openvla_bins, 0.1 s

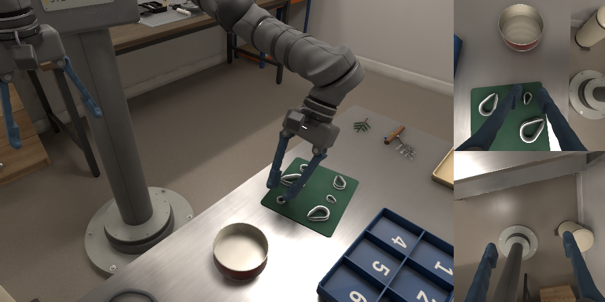R -305 -48 555, 1 78 63, -75 42 -51, 124. L 115 77 647, -33 88 34, -65 -47 60, 29. Camera 516, -1 -78 -63

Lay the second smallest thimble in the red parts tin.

128 128 128 128 128 128 255 127 131 130 128 128 128 59
